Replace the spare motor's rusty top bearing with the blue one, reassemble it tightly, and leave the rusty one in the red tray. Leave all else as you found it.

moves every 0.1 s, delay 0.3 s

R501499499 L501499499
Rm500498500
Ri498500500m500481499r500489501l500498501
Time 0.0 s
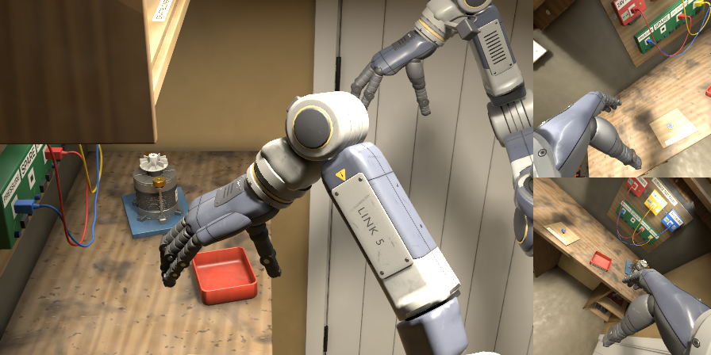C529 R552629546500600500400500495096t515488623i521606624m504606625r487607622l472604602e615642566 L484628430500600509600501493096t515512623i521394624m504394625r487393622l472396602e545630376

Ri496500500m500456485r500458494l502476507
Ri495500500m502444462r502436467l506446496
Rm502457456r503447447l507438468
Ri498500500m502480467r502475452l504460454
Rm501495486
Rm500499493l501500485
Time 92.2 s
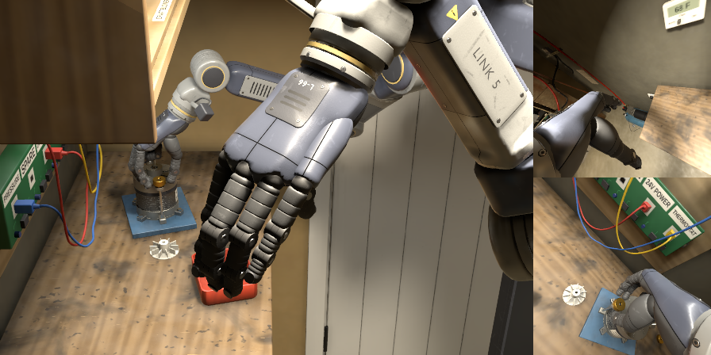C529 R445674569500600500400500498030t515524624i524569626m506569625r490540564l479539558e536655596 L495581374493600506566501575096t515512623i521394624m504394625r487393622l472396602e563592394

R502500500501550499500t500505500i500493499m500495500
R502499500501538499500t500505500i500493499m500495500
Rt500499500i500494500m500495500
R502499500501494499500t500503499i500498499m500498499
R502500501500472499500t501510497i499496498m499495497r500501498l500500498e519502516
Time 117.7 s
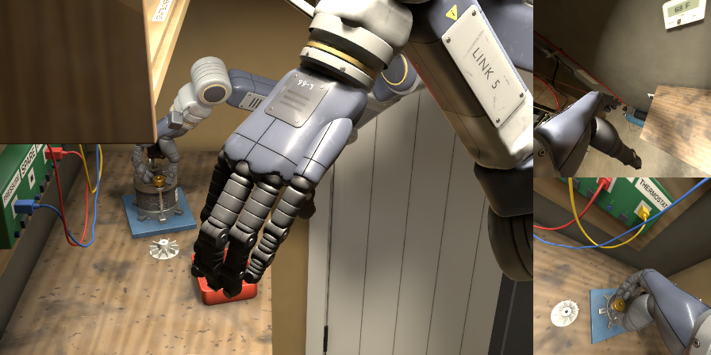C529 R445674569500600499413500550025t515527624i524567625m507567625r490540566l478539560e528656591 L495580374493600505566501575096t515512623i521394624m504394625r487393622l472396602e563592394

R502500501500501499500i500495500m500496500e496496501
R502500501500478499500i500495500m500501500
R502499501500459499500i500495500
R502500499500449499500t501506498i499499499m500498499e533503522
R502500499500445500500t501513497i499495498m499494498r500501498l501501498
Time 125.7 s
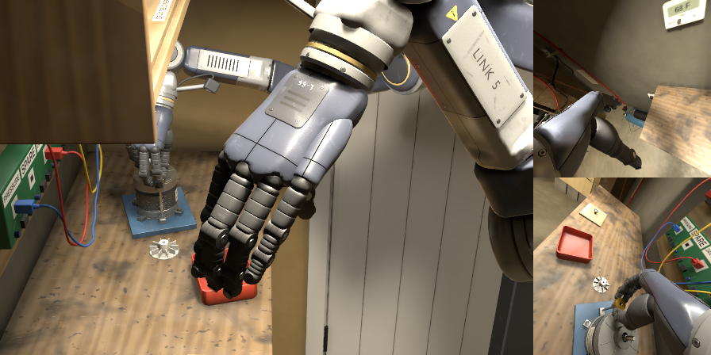C529 R445674569500600500476500403015t516530624i524560626m505562625r490541558l479540552e522639600 L495581374493600506566501575096t515512623i521394624m504394625r487393622l472396602e563592394

hold
hold
R500491500
R501484499500501500500
R508483496500507500500
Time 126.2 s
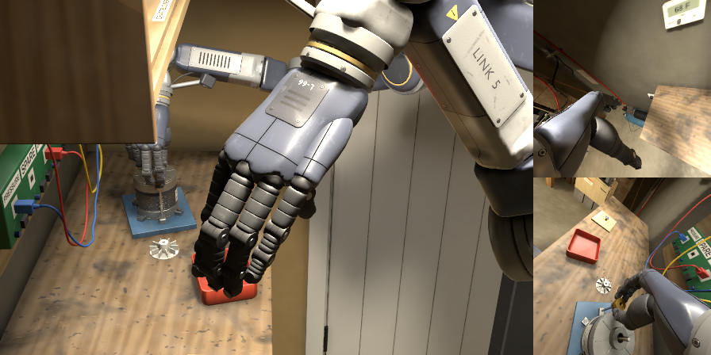C529 R445673569500600500484500401016t515530624i524560626m506562625r490542556l478542551e520637600 L495580374493600506566501575096t515512623i521394624m504394625r487393622l472396602e563592394

R517487492500513500500
R522492490500516500500e525513509
R524496489500517500500
R524498489500517500500
R523499489500518500500t503515496m499491496r500501500
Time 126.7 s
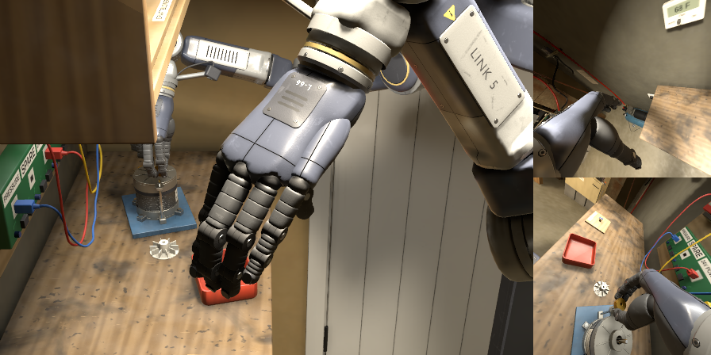C529 R448667567500600500474500403015t513531624i524559625m507563625r490542556l478542551e524638602 L495581374493600506566501575096t515512623i521394624m504394625r487393622l472396602e563592394

R523501488500518500500
R523505488500517500500
R523513489500517500500e528521494
R523524489499517500500e530531483
R518535491499514500500e528544463
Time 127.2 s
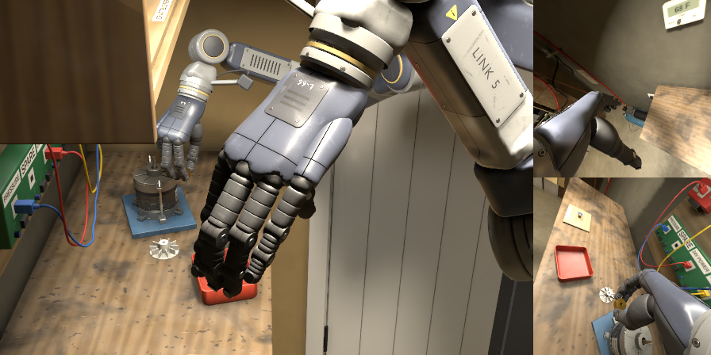C529 R461667560500600500441500419015t514530624i524559625m506562625r490543556l478542551e542650603 L495580374493600506566501575096t515512623i521394624m504394625r487393622l472396602e563592394

R512544494500510500500e525548446
R507548496e520541441
R504546498501502499500t503516495e515531445
R503535499e509520458
R502522500500500500500e504511473
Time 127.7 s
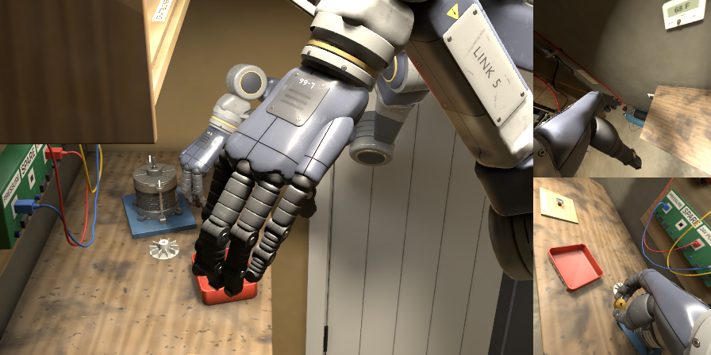C529 R470682556500600499423499436015t514530624i524559625m506562625r490543556l478542551e554667588 L495580374493600505566501575096t515512623i521394624m504394625r487393622l472396602e563592394

R502510501e501506485
R501504500t502512497i499494498m500494498e499503492
R501501500t500504499i500498499m500498499e499501495
R501501500t500499500i500501500m500501500e499501495
Rt500498500i500502500m500502500
